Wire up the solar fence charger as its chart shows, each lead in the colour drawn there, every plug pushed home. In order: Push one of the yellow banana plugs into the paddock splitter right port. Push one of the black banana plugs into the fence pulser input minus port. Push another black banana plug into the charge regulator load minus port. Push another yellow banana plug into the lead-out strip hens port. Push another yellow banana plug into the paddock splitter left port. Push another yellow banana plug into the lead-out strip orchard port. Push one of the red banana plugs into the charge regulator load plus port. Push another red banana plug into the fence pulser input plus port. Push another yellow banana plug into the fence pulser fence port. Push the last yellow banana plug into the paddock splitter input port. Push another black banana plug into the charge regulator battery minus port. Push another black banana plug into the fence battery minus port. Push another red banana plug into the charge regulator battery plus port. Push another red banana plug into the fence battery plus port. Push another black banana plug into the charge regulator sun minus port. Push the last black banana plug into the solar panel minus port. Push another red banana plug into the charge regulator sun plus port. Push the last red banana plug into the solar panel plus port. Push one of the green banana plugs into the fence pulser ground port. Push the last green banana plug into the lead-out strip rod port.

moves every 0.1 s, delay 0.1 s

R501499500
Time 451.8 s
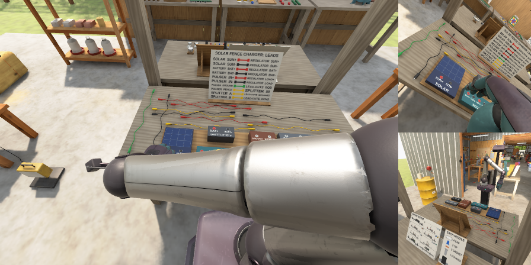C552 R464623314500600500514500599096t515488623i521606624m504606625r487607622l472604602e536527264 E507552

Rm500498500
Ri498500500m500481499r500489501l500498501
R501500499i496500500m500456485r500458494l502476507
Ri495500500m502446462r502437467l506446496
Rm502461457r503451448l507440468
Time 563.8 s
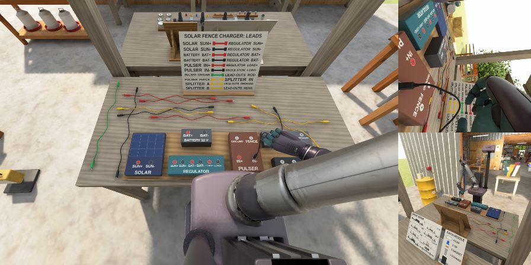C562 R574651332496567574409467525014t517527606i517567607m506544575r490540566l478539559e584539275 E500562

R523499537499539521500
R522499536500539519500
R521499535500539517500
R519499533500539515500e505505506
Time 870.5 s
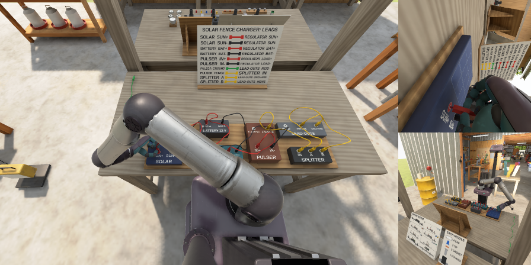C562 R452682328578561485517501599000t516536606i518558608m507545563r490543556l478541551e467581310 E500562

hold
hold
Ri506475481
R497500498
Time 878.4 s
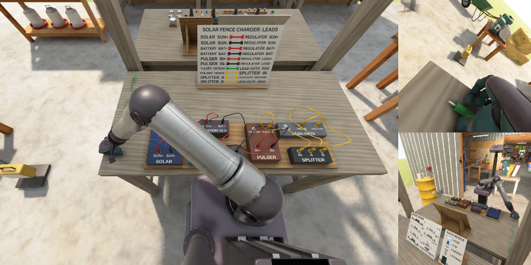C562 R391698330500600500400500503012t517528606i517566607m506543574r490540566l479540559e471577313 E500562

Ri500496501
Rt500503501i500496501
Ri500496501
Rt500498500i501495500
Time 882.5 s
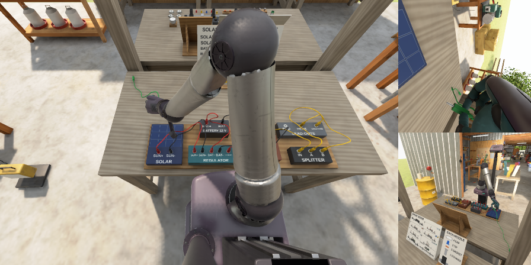C562 R460652376506561579400509500000t518535606i519555609m506544563r490543556l478542551e525539314 E500562

R581491519503497506500
R582494514500499505500i506476478
R583496511498501503500
R584498508497502502500
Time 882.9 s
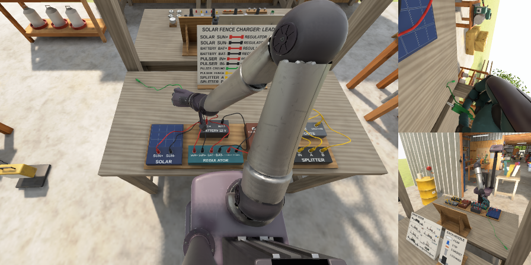C562 R487649383499559581400502497000t518535606i519555609m506544563r490543556l478542551e548538313 E500562

R584499505497503501500e555501479
R584500501498503501500
R584502498
R583504493
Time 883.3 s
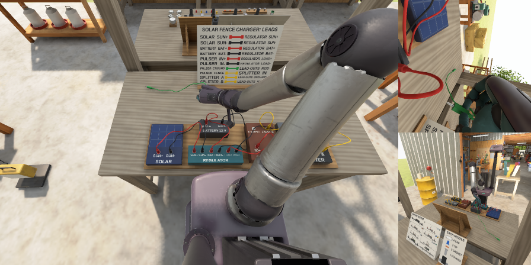C562 R515649384500561579400500501000t518535606i519555609m506544563r490543556l478542551e565538306 E500562

R582506488
R579509479
R576512471
R571516462
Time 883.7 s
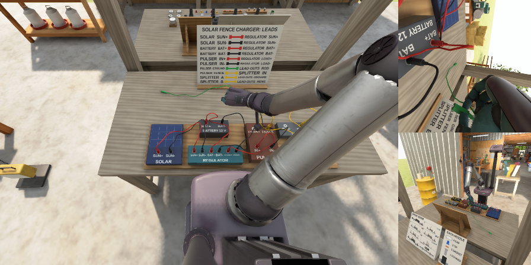C562 R543651380500561579400500501000t518535606i519555609m506544563r490543556l478542551e574540299 E500562

R564520457t502521487
R552526460e531515490
R538531468
R522531481t503521487i507476477
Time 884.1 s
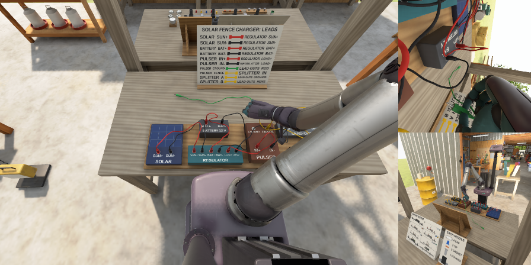C562 R563659366500561579400500501000t517534606i519555609m506544563r490543556l478542551e584544296 E500562

R510526491
R502516497
R500507498
hold
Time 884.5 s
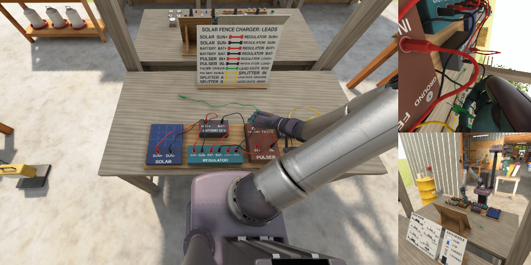C562 R567667363500561579400500501001t518534607i519555609m506544563r490543556l478542551e589549297 E500562

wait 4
R499499499
R498499499
hold
hold
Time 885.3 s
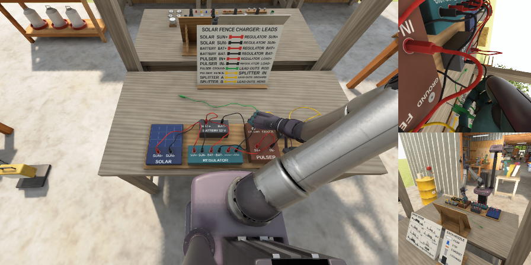C562 R567667363501561579400500501001t518534607i519555609m506544563r490543556l478542551e589549297 E500562

hold
R497506501
R496513503
R495517504
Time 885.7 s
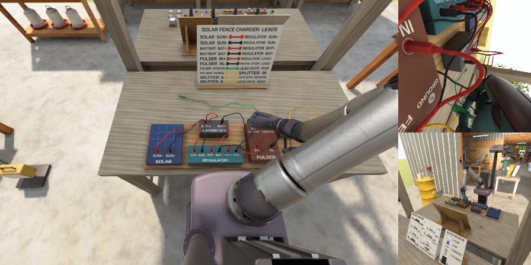C562 R566669364501561579400500501001t518534607i519555609m506544563r490543556l478542551e590551299 E500562

R497517503
R498514501
R499510500
R499506499t503521488i507476476
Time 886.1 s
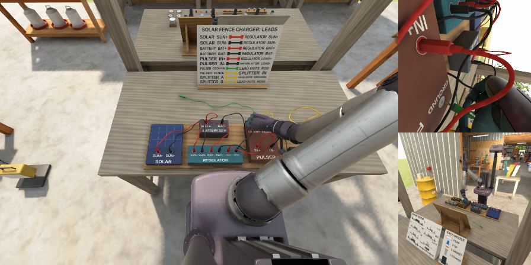C562 R566674364501561579400500501001t518534607i519555609m506544563r490543556l478542551e593555301 E500562

R500504499t503524483i506475480
hold
hold
hold
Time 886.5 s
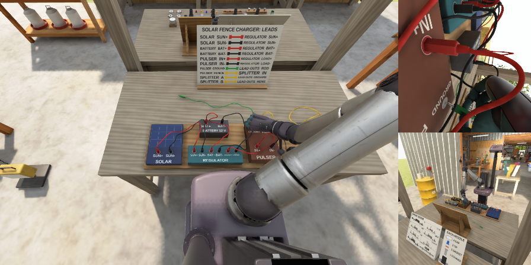C562 R566675365500561579400500501000t517535606i519556609m506544563r490543556l478542551e594556302 E500562

Rt504525483i506474478
hold
hold
R501500497
R502500495
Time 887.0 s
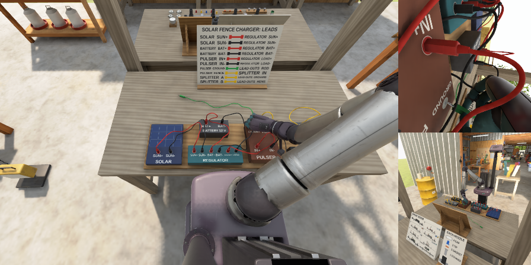C562 R565675365500561579400500501000t517535606i519556610m506544563r490543556l478542551e594556302 E500562

R503500493
R503500493
R503501493
R503501494500500500500
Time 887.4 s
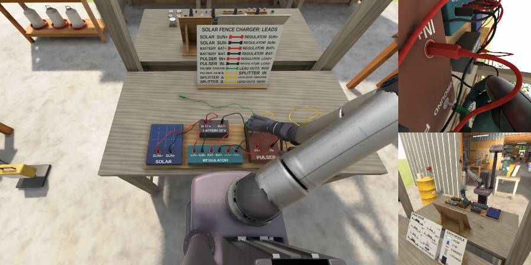C562 R566675363501561579400500501000t517535606i519556610m506544563r490543556l478542551e594556301 E500562

R502500492
R501500490
R501500488
R500501488
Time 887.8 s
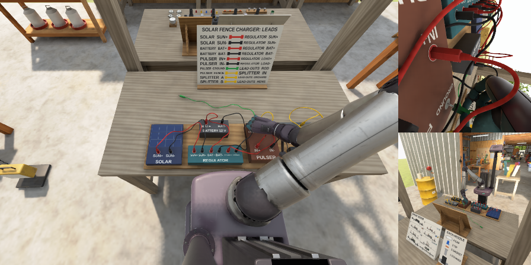C562 R567675361500561579400500501000t516535606i519556610m506544563r490543556l478542551e594555300 E500562

R500502488
R499502489
R500503490
R500502492
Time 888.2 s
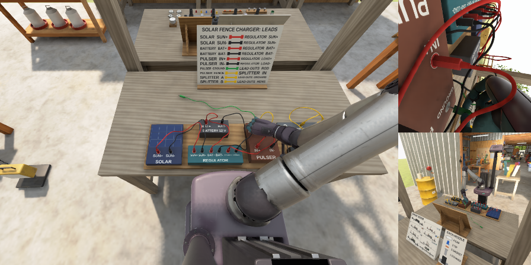C562 R567675359500561579400500501000t514535607i518556610m506544563r490543556l478542551e595555299 E500562

hold
hold
hold
hold
hold
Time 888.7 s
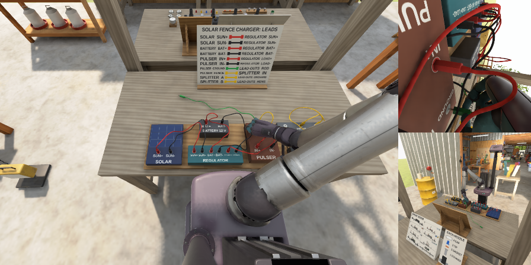C562 R566675358500561579400500501000t514535607i518556610m506544563r490543556l478542551e595555299 E500562

R502502493t508525481e503501496
R503503491
R503504494
R502505498
R502505500
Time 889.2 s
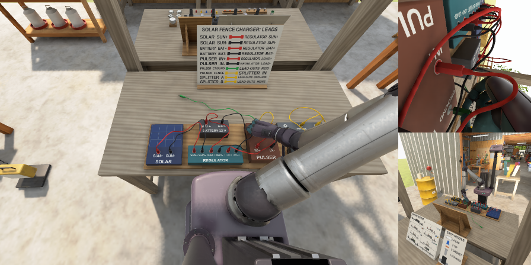C562 R567675357500561579400499501000t514535607i518556610m506544563r490543556l478542551e596556298 E500562

R502507500
R502508500
R503509499
R503510499
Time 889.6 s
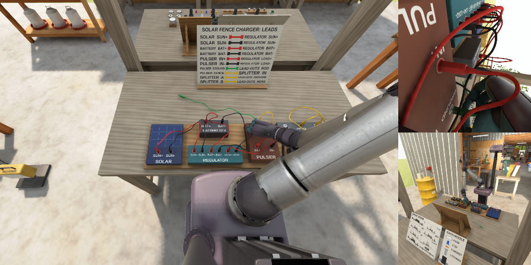C562 R567676358500561579400499501000t514535607i518556610m506544563r490543556l478542551e597557299 E500562

R503510499
hold
Ri507472477
hold
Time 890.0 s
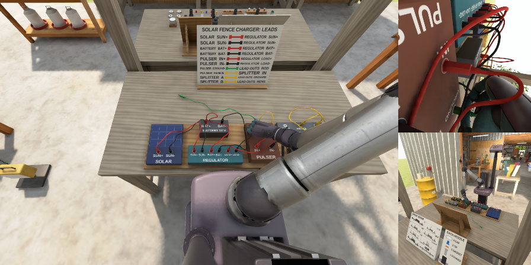C562 R567677358500561579400499500000t514535607i518557610m506544563r490543556l478542551e597558300 E500562

hold
R503505499t506523484i506475479m500500501r500499501
R503503500t504512492i503487489m500499505r500498503l500500502
R502502500t503498499i500504496m500501507r500499505l501497505
R502500500t503491502i499510498m500500508r500499506l501497507
R501499500t502490503i498510499m500500506r500499504
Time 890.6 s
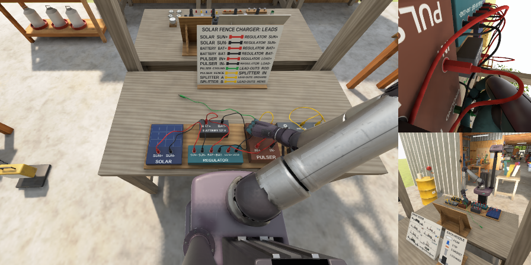C562 R568678358500562579400499501005t517533606i518561607m506544570r490542561l479539556e597558299 E500562

R500497500t501493501m500499504r500500502l500500504
Rt500498499i499502500r500500503l500500502
Rr500500503
Rt500501499i500499500m500500501
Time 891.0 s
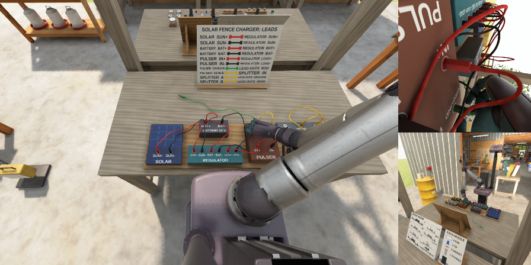C562 R568677358501562579400500501015t517526607i517568608m506543574r490541565l479539560e596557299 E500562

Rr500499502
Rr500499502
hold
R500497497i500499500
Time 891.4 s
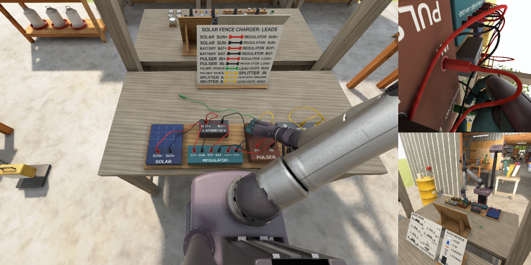C562 R568677358501562579400500501014t517527606i517567608m506543574r490540567l479539560e596557299 E500562

R500491491
R500482487
R499471487r500500499
R497458491
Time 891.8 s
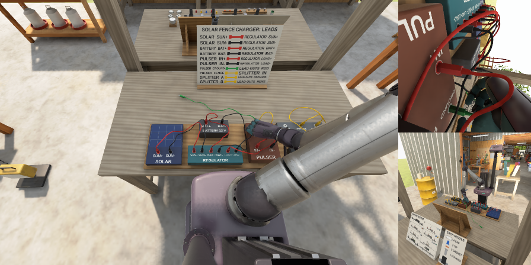C562 R568672355501562579400500501013t517527606i517567608m506543574r490540567l479539560e593552296 E500562

R492445497499501501500
R480443508498505503500
R463453522495512507500e451465486
R449469534493518511500
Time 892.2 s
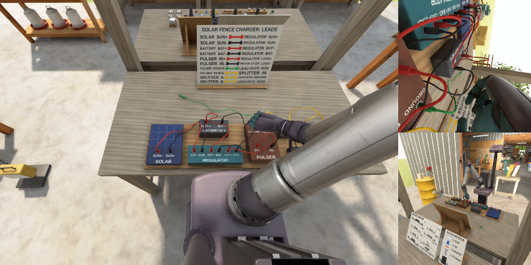C562 R563654357503564577400497507013t517527606i517567608m506543574r490540566l479539560e577537290 E500562

R443484540492522514500
R445493539492524515500
R450498535493525515500
R456499530494525515500
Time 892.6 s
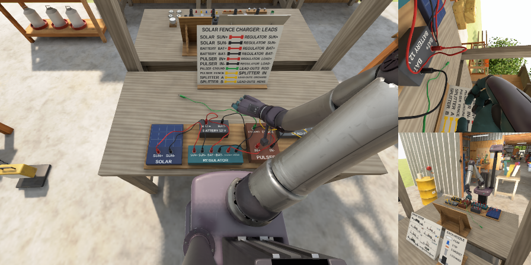C562 R545651371512572569407483534013t517527606i517567608m506543574r490540566l479539560e569535294 E500562

R460499527495524515500
R463500525495524515500
R465500525495524514500
R466502524495525513500
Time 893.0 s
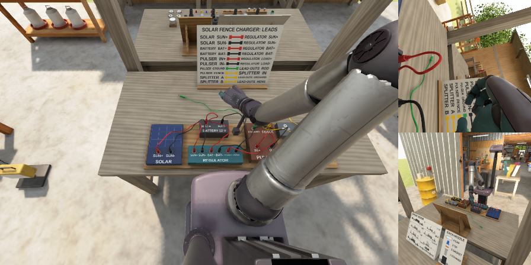C562 R532651380516578560425471559013t517527606i517567608m506543574r490540566l479539560e562536302 E500562

R467502524495525512500
R467504524495526512500
R467505525494526511500
R467507525493527510500
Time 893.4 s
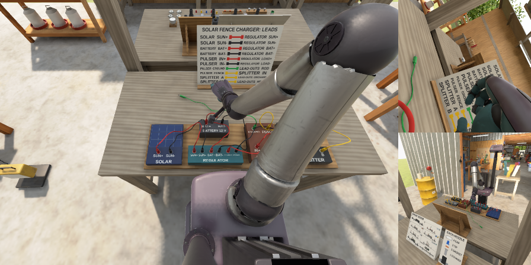C562 R521652388521585549451466580013t517527606i517567608m506543574r490540566l479539560e551537311 E500562

R467508525492527510500e461510523
R466511525491527510500e462513523
R465514526489527511500e464517525
R463518528488528512500e465523529
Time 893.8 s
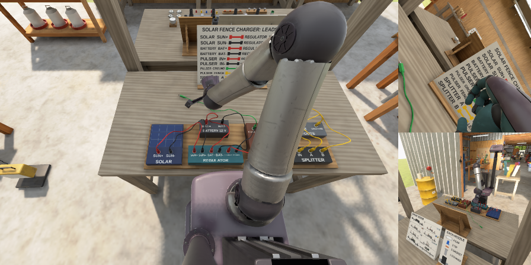C562 R510656397523592533483471594013t517527606i517567608m506543574r490540566l479539560e538541319 E500562

R460524531487530514500e469531535
R458533533487531516500
R457543533487531517500
R460548531488528516500
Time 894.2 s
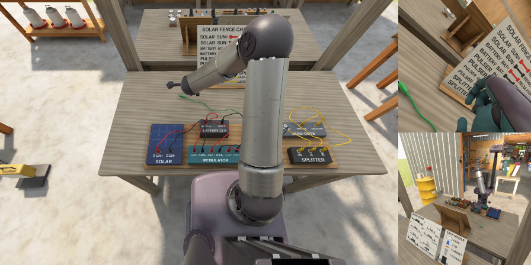C562 R496666408514598512521486597013t517527606i517567608m506543574r490540566l479539560e529554332 E500562

R465549527491523514500
R473542521494517511500
R481531514497511507500
R490518508499507504500
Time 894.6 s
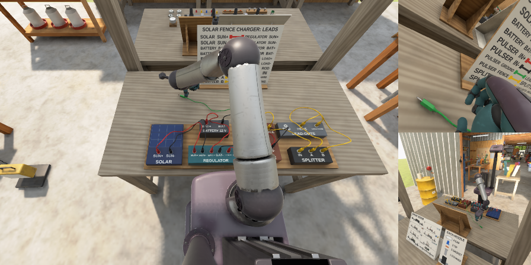C562 R485681415502600500544499590013t517527606i517567608m506543574r490540566l479539560e523571343 E500562

R495508503
R499502501500501501500
hold
hold
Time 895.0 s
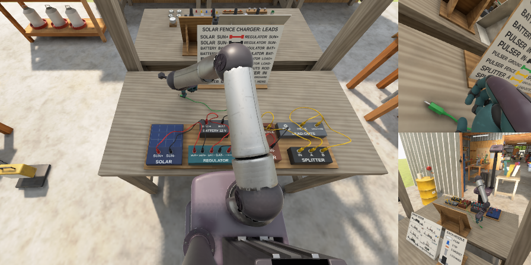C562 R483684417500600500546500589013t517527606i517567608m506543574r490540566l479539560e522574344 E500562

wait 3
R502499499
hold
R502498499
hold
hold
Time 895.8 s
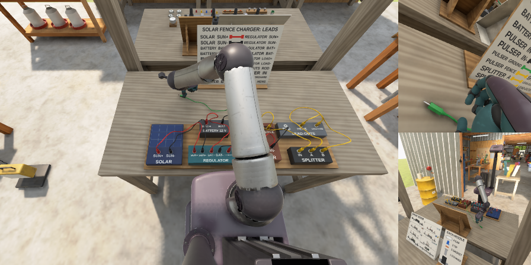C562 R484684417500600500546500589013t517527606i517567608m506543574r490540566l479539560e522574344 E500562

hold
R498503501
R493507503
R487516506500499500500
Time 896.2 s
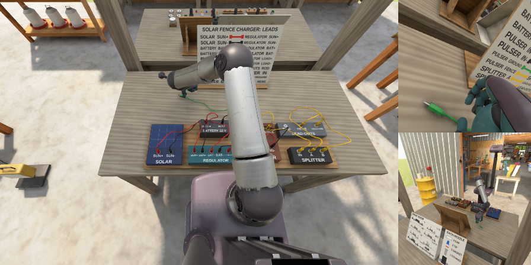C562 R483684417500600500546500589013t517527606i517567608m506543574r490540566l479539560e521575345 E500562

R483524508
R485530507
R489531504501499501500
R495525501
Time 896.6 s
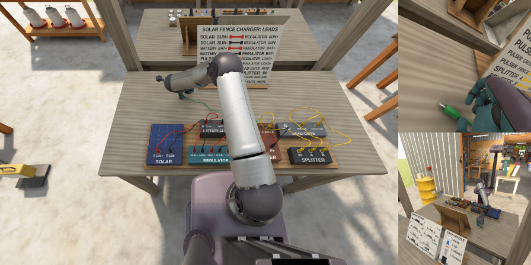C562 R478694420500600500545500589013t517527606i517567608m506543574r490540566l479539560e517584347 E500562

R499517500
R500509499
R501503499500500500500
hold
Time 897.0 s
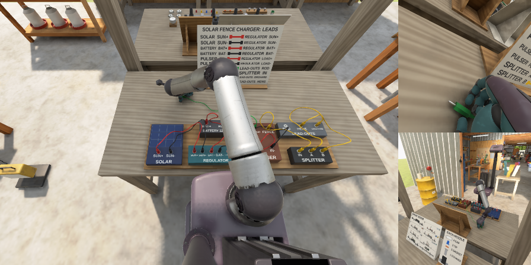C562 R477698420500600500545500589013t517527606i517566607m506543574r490540566l479539560e516587348 E500562

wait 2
Rt500505500i500496501
hold
Ri500496500
Rt500502500i500495500
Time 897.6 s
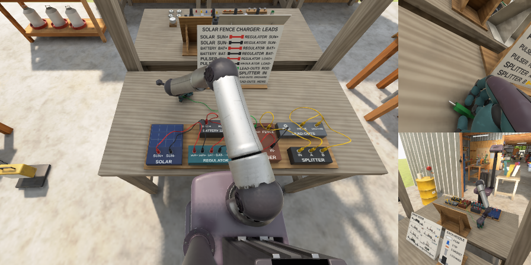C562 R477698420500600500545500589007t517531606i518563607m506543574r490540566l479539560e516587348 E500562

hold
Rt500502500i500496500
Rt500502500i500496500
Rt500498500i500500501
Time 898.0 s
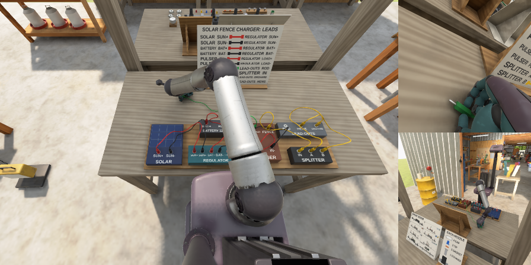C562 R477698420500600500545500589004t517533606i518560607m506543574r490540566l479539560e516587348 E500562

Rt501508496i501492496m500500498r500501498l500500499
Rt502517490i503484490m500500497r500500497l501500497
Rt504523485i505479485m500500497r500500497
R501500499t503521486m500500497r500500497l501501497
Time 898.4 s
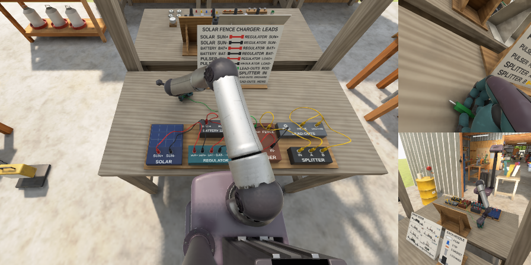C562 R477698420500600500545500589000t517535605i519557606m506543572r490540564l479539558e516587348 E500562

R501497499t503522487i504479486m500500497r500500497
R501491499m500500497r500500497l500500498
R502482499i505478485m500500497r500500497l500500498
R501472499t503521486i505478484m500500497l500500498
